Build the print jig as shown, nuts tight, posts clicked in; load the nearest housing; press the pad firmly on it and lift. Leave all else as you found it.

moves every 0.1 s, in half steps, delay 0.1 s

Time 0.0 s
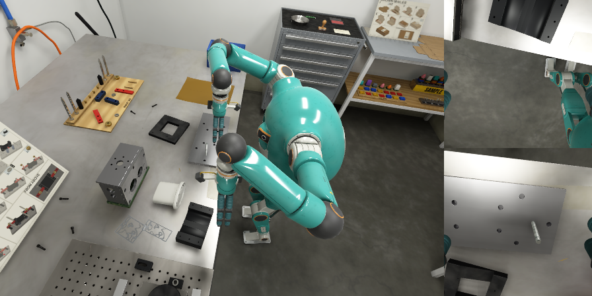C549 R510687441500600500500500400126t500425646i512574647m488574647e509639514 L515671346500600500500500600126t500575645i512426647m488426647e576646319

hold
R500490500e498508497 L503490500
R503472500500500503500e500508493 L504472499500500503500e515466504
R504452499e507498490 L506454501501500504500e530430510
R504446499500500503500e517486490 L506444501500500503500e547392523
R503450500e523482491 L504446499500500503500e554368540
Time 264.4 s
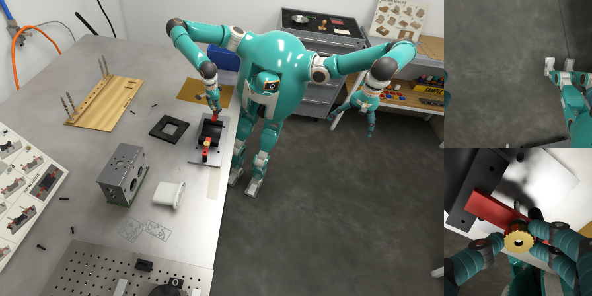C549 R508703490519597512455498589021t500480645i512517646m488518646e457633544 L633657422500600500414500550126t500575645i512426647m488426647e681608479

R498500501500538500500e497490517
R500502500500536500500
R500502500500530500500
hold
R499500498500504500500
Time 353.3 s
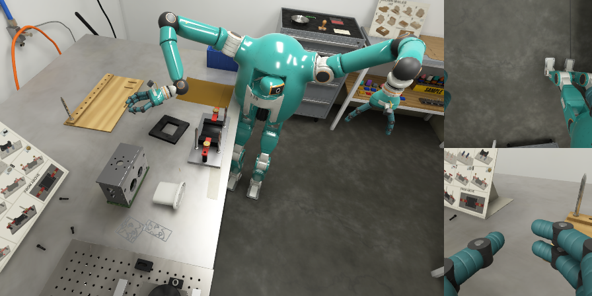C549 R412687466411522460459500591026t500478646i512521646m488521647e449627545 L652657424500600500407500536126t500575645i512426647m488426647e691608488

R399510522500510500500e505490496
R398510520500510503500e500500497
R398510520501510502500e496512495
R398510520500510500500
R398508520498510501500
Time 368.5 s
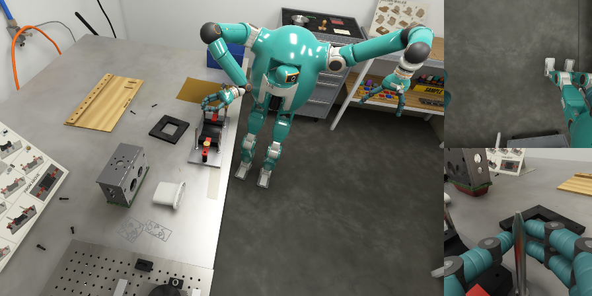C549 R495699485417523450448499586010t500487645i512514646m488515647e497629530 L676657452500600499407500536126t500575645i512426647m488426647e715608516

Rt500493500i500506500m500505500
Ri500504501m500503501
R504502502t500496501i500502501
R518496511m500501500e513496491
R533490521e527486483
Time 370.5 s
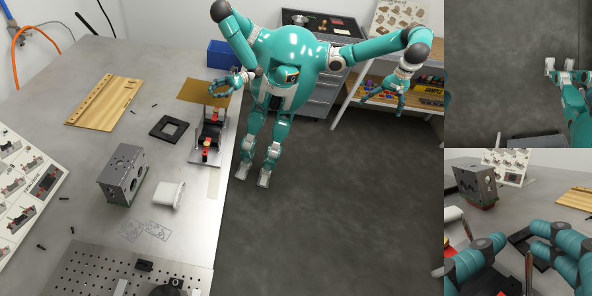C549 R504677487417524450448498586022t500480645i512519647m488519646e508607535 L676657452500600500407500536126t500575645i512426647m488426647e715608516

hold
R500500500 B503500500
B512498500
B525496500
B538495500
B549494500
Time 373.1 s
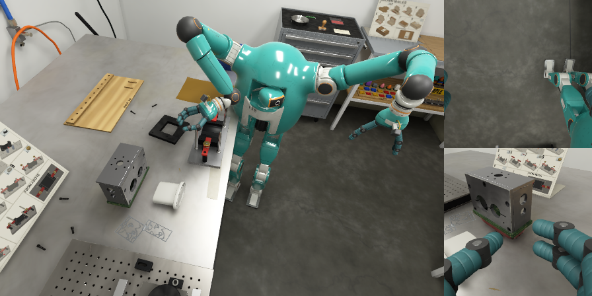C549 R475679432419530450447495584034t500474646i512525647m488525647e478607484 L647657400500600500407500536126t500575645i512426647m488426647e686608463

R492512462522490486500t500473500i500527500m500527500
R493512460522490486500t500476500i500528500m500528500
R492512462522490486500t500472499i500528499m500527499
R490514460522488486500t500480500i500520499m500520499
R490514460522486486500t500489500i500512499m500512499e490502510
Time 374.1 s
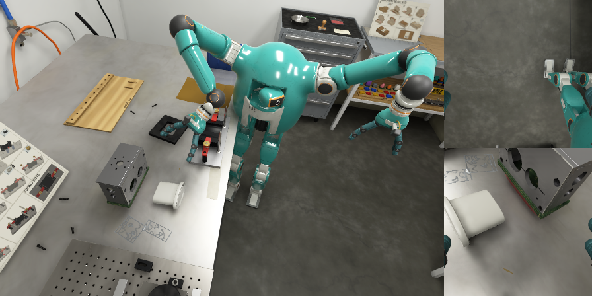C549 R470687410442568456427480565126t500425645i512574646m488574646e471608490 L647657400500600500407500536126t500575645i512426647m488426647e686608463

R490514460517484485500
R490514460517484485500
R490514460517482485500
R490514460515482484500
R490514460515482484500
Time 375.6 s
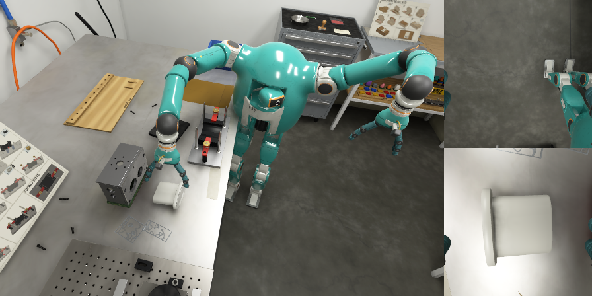C549 R463702380494596473402499519126t500425645i512574646m488574646e475638470 L647657399500600500407500536126t500575645i512426647m488426647e686608463

hold
hold
hold
R499514498
R499530498502502499500
R499536498
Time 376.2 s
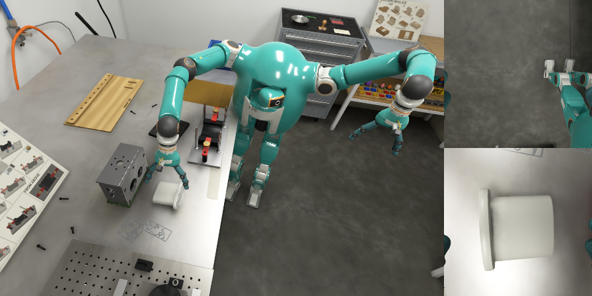C549 R463704380494596472402499519126t500425645i512574646m488574646e475640470 L647657400500600500407500536126t500575645i512426647m488426647e686608463

R499532498
R500532500
R500532500
R500530500
R500530500
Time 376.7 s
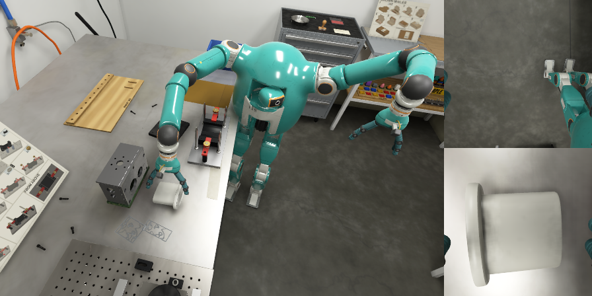C549 R463713380494596473402499519126t500425645i512574646m488574646e475646469 L647657400500600500407500536126t500575645i512426647m488426647e686608463

R500530500
R499528498
R498518501
R500506500
hold
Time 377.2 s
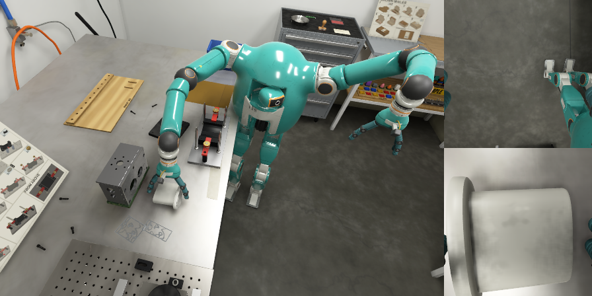C549 R463721380494596473402499519126t500425645i512574646m488574646e475650468 L647657400500600500407500536126t500575645i512426647m488426647e686608463

hold
hold
hold
R501500502
hold
hold
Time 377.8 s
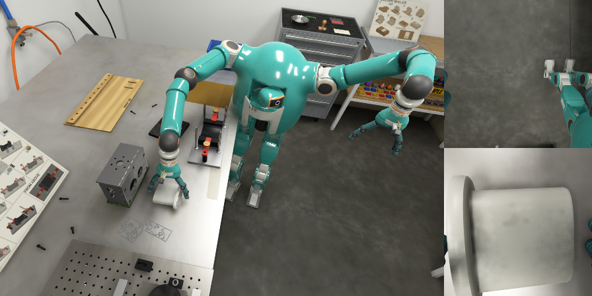C549 R463721380494596473402499519126t500425645i512574646m488574646e475650468 L647657400500600500407500536126t500575645i512426647m488426647e686608463

hold
Rt500506500i500494500m500494500
hold
Rt500505500i500495500m500495500
Rt500504500i500495500m500495500
Ri500495500m500495500
Rt500503500i500495500m500495500
Rt500503500i500496500m500495500
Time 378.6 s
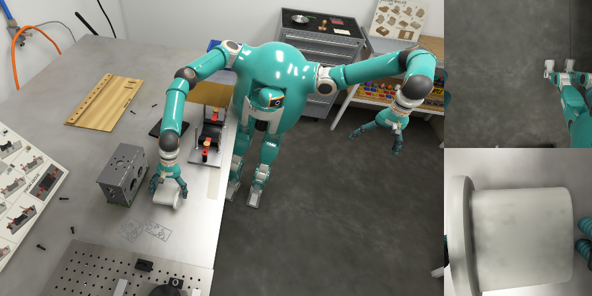C549 R463721380494596473402499519113t500434645i512564647m488564647e475650468 L647657400500600500407500536126t500575645i512426647m488426647e686608463

Rt500503500i500496500m500495500
Rt500503500i500496500m500495500
Rt500503500i500496500m500495500
Rt500504500i500495500m500495500
Rt500504500i500495500m500495500
Rt500499500i500495500m500499500
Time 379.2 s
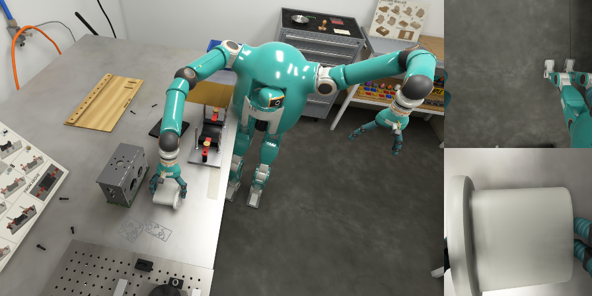C549 R463721380494596473402499519100t500439645i512557647m488556647e475650468 L647657400500600500407500536126t500575645i512426647m488426647e686608463

Rt500503500i500498500m500498500
Rt500509502i500495501m500494501
Rt500515502i500491501m500490501
Rt500515502i500490501m500489501
Rt500516501i500488501m500487501
Rm500487500
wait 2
R500488500
R501474502
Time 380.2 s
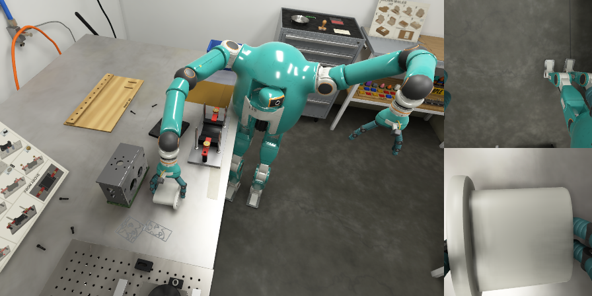C549 R463721380494596473402500519097t500441646i512555647m488554647e475650468 L647657400500600500407500536126t500575645i512426647m488426647e686608463

R505454504e495462506
R510436510500498500500
R524418522500496503500
R535408531501496504500
R542406536502496503500
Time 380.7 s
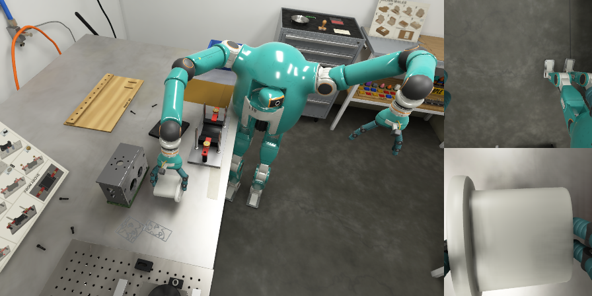C549 R466707382494596473402499518097t500441646i512555647m488554647e472638472 L647657399500600500407500536126t500575645i512426647m488426647e686608463

R542408536501496502500
R534420532501496502500
R525440524
R514468512
hold
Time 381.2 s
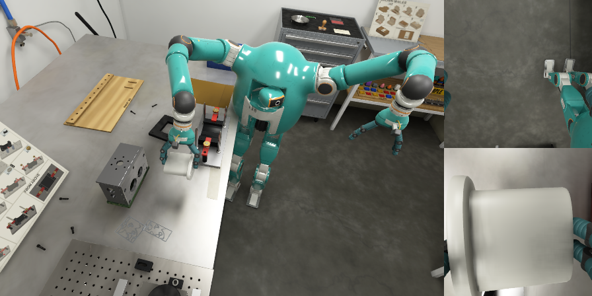C549 R476684391492596473401496515097t500441646i512555647m488554647e470622480 L647657400500600500407500536126t500575645i512426647m488426647e686608463

hold
hold
B499500499
B490498492
B476494479
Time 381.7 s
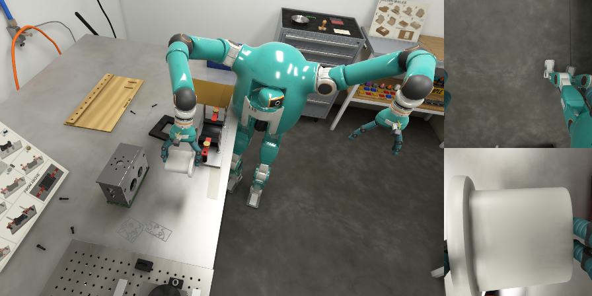C549 R476683392492596473401496515097t500441646i512555647m488554647e470622481 L647657400500600500407500536126t500575645i512426647m488426647e686608463

B462490466
B454488459
B454489459
B462491467
B478495480
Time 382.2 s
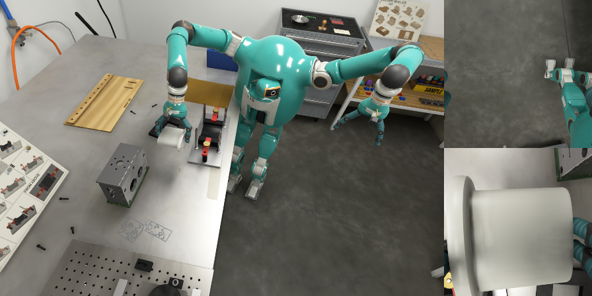C549 R464683426489596474404497527097t500441646i512555647m488554647e469622514 L635656413500600499412501547126t500575645i512426647m488426647e681608471

hold
hold
hold
hold
hold
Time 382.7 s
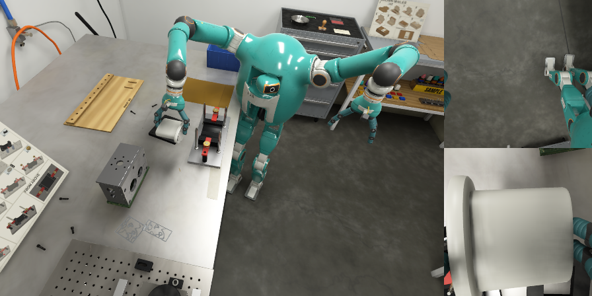C549 R462684433489596475405496530097t500441646i512555647m488554647e470622523 L632658415500600500414500550126t500575645i512426647m488426647e680608472

hold
hold
hold
hold
hold
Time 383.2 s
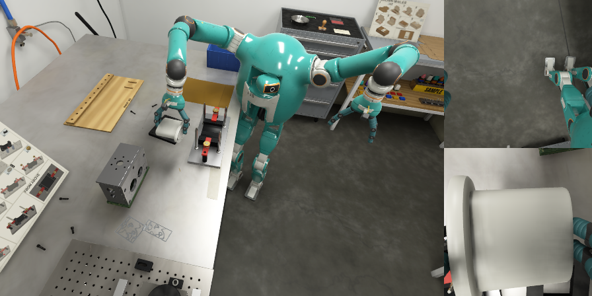C549 R462684434488596475405496530097t500441646i512555647m488554647e470622523 L632657415500600500414500550126t500575645i512426647m488426647e680608472

R507490527500498500500
R514482552501496502500
R523472575500496503500
R534472590501494504500
R551484589502492503500
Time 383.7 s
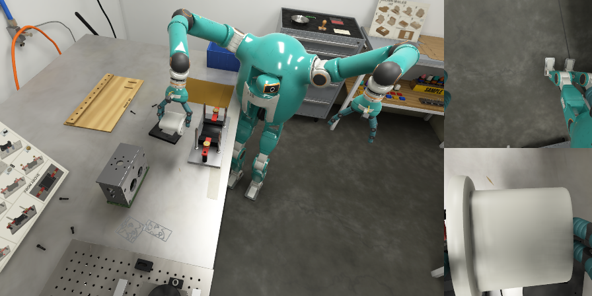C549 R465680444488596475404495528097t500441646i512555647m488554647e466617533 L632657415500600500414500550126t500575645i512426647m488426647e681608472

R568502579502492503500e491474556
R582520561502492503500e503476530
R589534544502492503500
R589550524502492503500
R589556506502494503500
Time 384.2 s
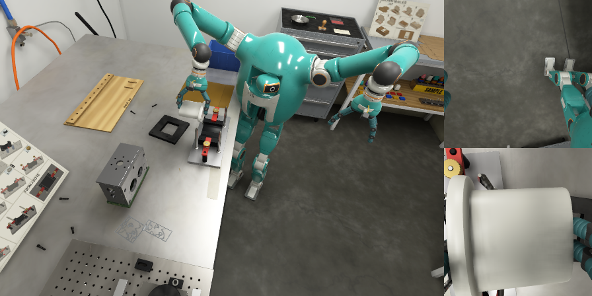C549 R484682463486596474403491521097t500441646i512555647m488554647e464610545 L632657416500600500414500550126t500575645i512426647m488426647e680608472

R588562495502494503500
R579562489501494502500
R553556491e525510449
R523550498
R506530501
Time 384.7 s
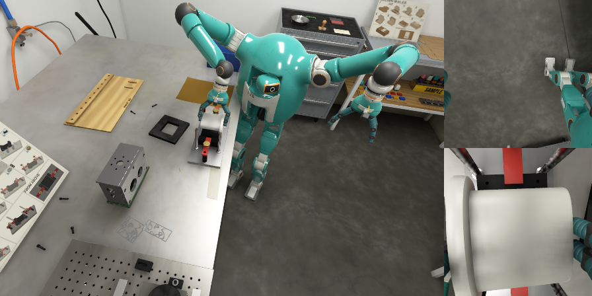C549 R505698462485596475402488516097t500441646i512555647m488554646e471612529 L632657415500600500414500550126t500575645i512426647m488426647e680608472

hold
R500498500
hold
hold
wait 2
R499498498
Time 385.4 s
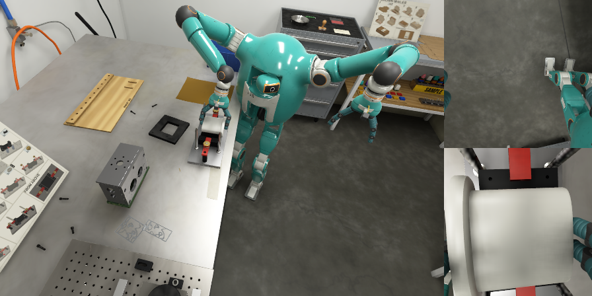C549 R506702462485596475402489515097t500441646i512555647m488554646e472613528 L632657416500600500414500550126t500575645i512426647m488426647e681608472

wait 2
R500500500
hold
R500504500
R503510500
R504518499500500503500
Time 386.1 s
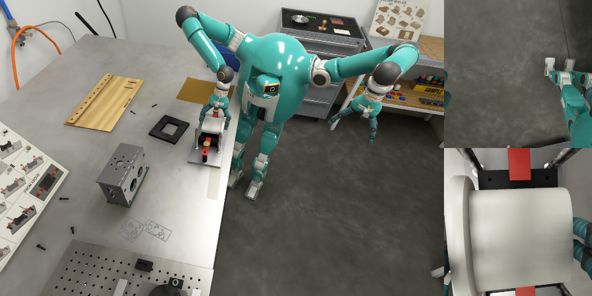C549 R506703462485596475402489516097t500441646i512555647m488554646e471613528 L632657416500600500414500550126t500575645i512426647m488426647e681608472

R502524499
R502526499
R500524500
R498524501
R497524502
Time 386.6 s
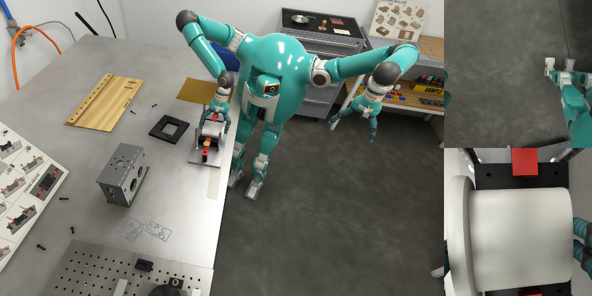C549 R506709462484595474402488516097t500441646i512555647m488554646e472616524 L632657416500600500414500550126t500575645i512426647m488426647e681608472

R497518502
hold
R500502500
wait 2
Rt500508501i500494501m500494501
Rt500499500i500500501m500499500
Rt500498500i500501500m500501500
Rt500497500i500502500m500503500
R500502500t500497500i500504500m500504500
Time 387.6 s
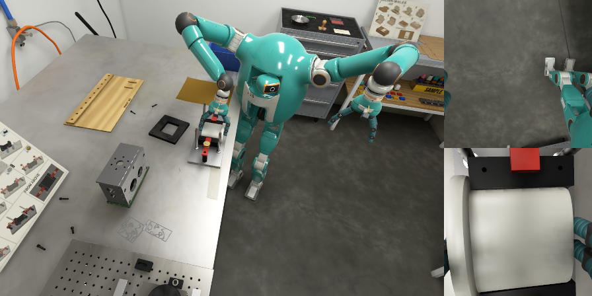C549 R506712462484595474402488516100t500439646i512556647m488555646e471618523 L632657416500600500414500550126t500575645i512426647m488426647e680608472

Rt500494500i500508500m500509500
Rt500487500i500516500m500516500
Rt500489500m500512501
Rm500509500
Rt500499500
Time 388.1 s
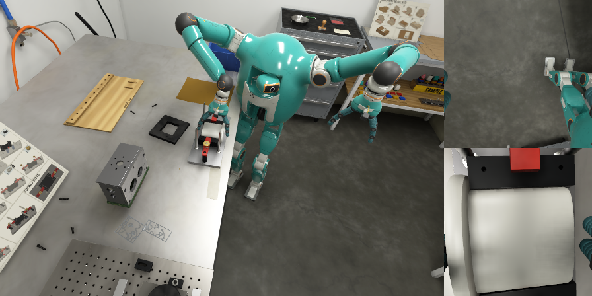C549 R506712462484595474402488516126t500426646i512572647m488571647e471618523 L632657416500600500414500550126t500575645i512426647m488426647e681608472

R500488500
R500470500
R500452500
R500440500e502470523
R500434500e505464526
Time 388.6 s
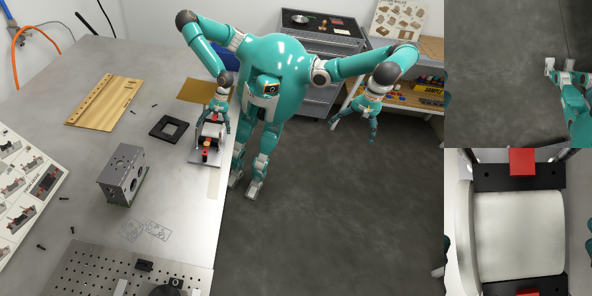C549 R506706462484595474402488516126t500425646i512574647m488574647e471616526 L632657416500600500414500550126t500575645i512426647m488426647e681608472

R500430500e505466526
R499428498e503472525
R499428498e503474525
R500432500e505474524
R501444502e505482516
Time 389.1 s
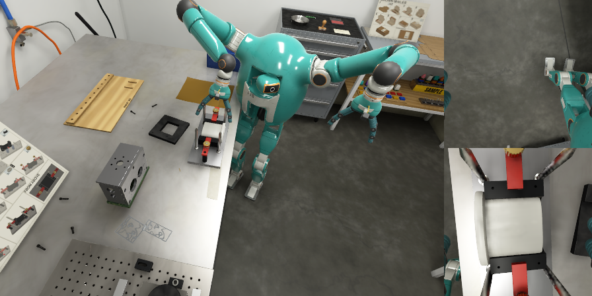C549 R506687462484595474402488516126t500425646i512574647m488574647e472607533 L632657416500600500414500550126t500575645i512426647m488426647e681608472

R500460500e505486511
hold
hold
hold
hold
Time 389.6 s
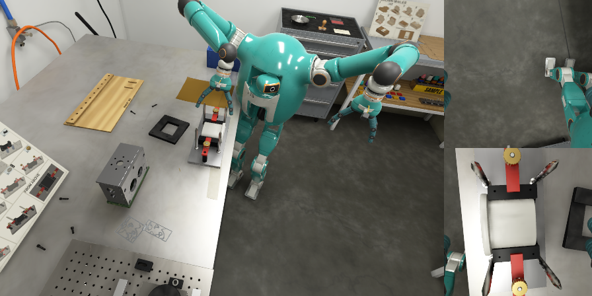C549 R506679462484595474402488516126t500425646i512574647m488574647e473604535 L632657416500600500414500550126t500575645i512426647m488426647e680608472

B502501500
B509503500
R500500497 B518506500
B527510500
B536513500
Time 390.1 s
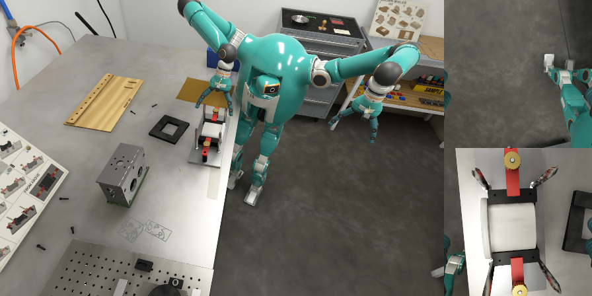C549 R505678459484595474402488516126t500425646i512574647m488574647e473604532 L632657413500600499414500550126t500575645i512426647m488426647e680608469

B543516500
B550518500
B555520500
B559521500
B562522500
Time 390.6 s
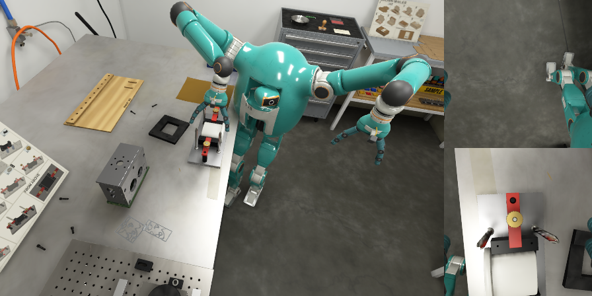C549 R501678433484595474402488516126t500425646i512574647m488574647e468604506 L627657387500600499414500550126t500575645i512426647m488426647e675608443

B564523500
B564523500
B562522500
B559521500
B555520500
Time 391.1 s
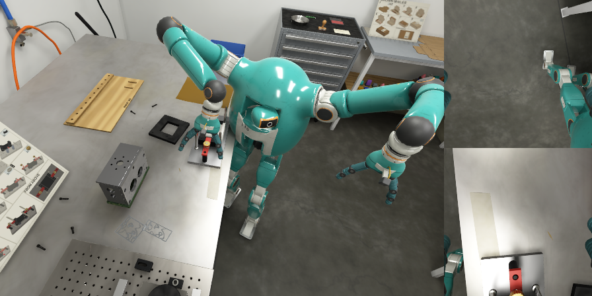C549 R494679396484595474402488516126t500425646i512574647m488574647e462604470 L620657350500600500414500550126t500575645i512426647m488426647e669608407

B550518500
B544516500
B536513500
B528510500
B520507500
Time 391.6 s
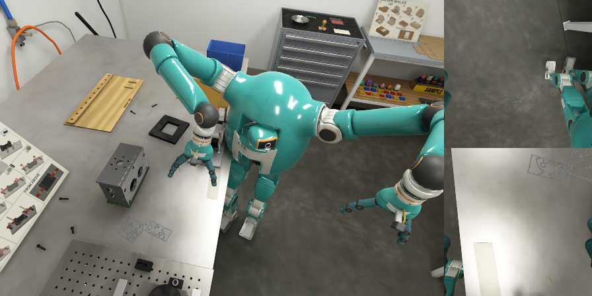C549 R489679368484595475402488516126t500425646i512574647m488574647e457604442 L615657322500600500414500550126t500575645i512426647m488426647e664608379

B510503500
hold
hold
hold
hold
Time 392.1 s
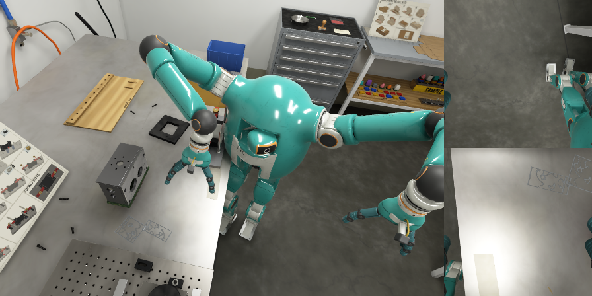C549 R488678363484595474402488516126t500425646i512574647m488574647e456604437 L614657317500600500414500550126t500575645i512426647m488426647e663608374

hold
hold
hold
hold
hold
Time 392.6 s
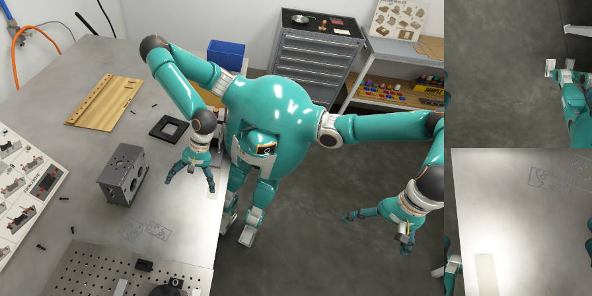C549 R488679363484595474402488516126t500425646i512574647m488574647e456604437 L614657317500600500414500550126t500575645i512426647m488426647e663608374

hold
R485498503500518493500t500501500m500499500
R470496510499536486500
R461494514499550481500m500499500
R453494514496558478500
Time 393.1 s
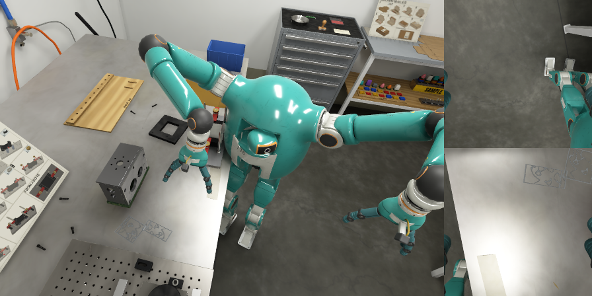C549 R485678364486596476404493528126t500425646i512574647m488573647e454605439 L614657317500600500414500550126t500575645i512426647m488426647e663608374

R452494516497562475500
R450494517498562477500e482504536
R450494517499562478500e484502536
R451494514501562477500e485504533
R451494514503562478500
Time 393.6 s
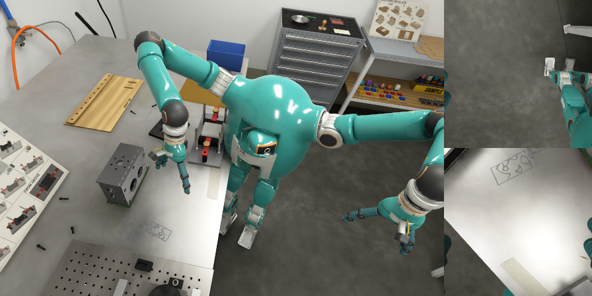C549 R472676369494598479436512576126t500426646i512574647m488573647e448607449 L614657317500600500414500550126t500575645i512426647m488426647e663608374

R450494517505562479500
R450492517505562479500
R452494516506562481500
R452494516506562481500
R450494517506562481500
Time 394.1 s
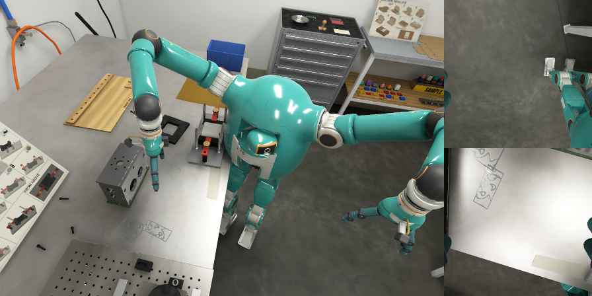C549 R458675373504599483493517598126t500426646i512574647m488573647e444609456 L614657317500600500414500550126t500575645i512426647m488426647e663608374

R449494515509562481500e495504514
R451494514513562483500e499500506
R452494516513562483500e498502504
R452496516513562483500e497504502
R449492515513562483500e498502504
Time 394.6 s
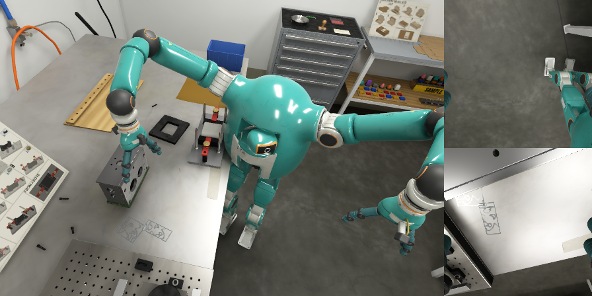C549 R445673378512598487552504585126t500426646i512574647m488573647e443611459 L614657317500600500414500550126t500575645i512426647m488426647e662608374

R450494517513562483500
R452496516515562484500
R451492514519560486500
R451494514521560487500
R452494516521560487500
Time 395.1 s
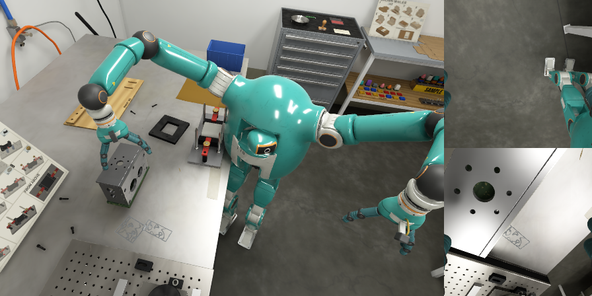C549 R432671383522597491590484540126t500426646i512574647m488573647e442612458 L614657317500600499414500550126t500575645i512426647m488426647e663608374

R452496516519560486500
R453500514519558486500
R465516510513542491500
R482532506506522495500
R492524503504508499500
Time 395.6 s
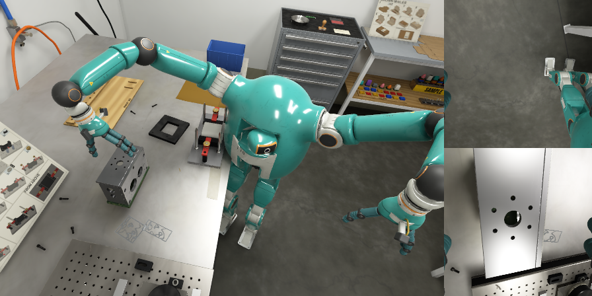C549 R420672387530595494594470486126t500426646i512574647m488573647e441615454 L614657317500600500414500550126t500575645i512426647m488426647e663608374

R498508501
R502500499500500500500
hold
R500504500499500498500t500503500i500496500m500497500
R506522498497500492500t500507503i500494502m500494502
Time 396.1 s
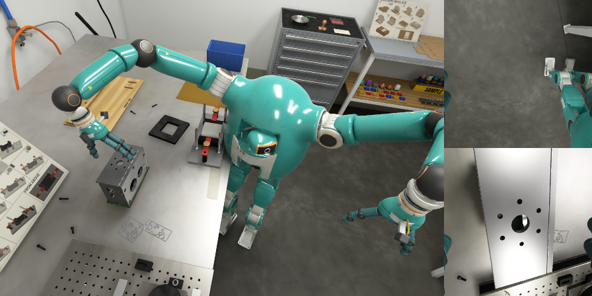C549 R419675387530595494593469482126t500426646i512574647m488573647e441616453 L614657317500600500414500550126t500575645i512426647m488426647e663608374

R513544498495500484500t500502500i500498500m500498500
R516558498496500478500t500508502i500495501m500494501
R518562497494500475500t500518503i500487503m500486503
R520556497494500475500t500500499i500500499m500499500
R520546497495500474500t500492497i500505498m500506498
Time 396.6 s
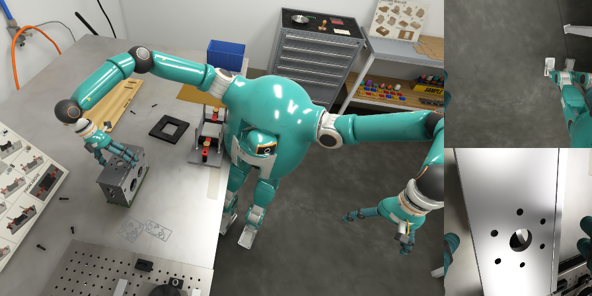C549 R423687386545589491587454484111t500437649i512565649m488564649e437624453 L614657317500600500414500550126t500575645i512426647m488426647e663608374

R522534496493500470500i500508497
R522528496492500466500
R521522495494500468500
R518518497495500474500
R512510499497500485500
